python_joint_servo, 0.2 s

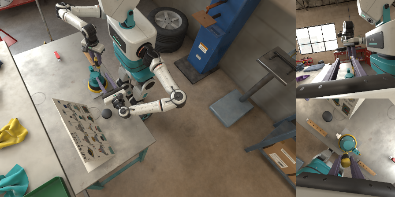R joints 103 13 -76 111 -72 100 -110, 308 0 237, 0 0 -100, 51 -86 0, 33. L joints 105 86 -118 113 5 65 -106, 354 177 307, -1 -100 6, -100 1 0, 48. Torso joints 396. Base. Camera 536 782 1203, -33 -34 -88, -82 57 8
right.servo_j([1.801, 0.229, -1.331, 1.943, -1.255, 1.749, -1.912])
right.gripper.move(0.033)
left.servo_j([1.825, 1.507, -2.063, 1.973, 0.095, 1.142, -1.848])
left.gripper.move(0.048)
torso.move(0.396)
base.move(0.000, 0.000, 0.000)

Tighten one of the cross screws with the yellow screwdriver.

right.servo_j([1.823, 0.236, -1.359, 1.942, -1.237, 1.726, -1.635])
right.gripper.move(0.000)
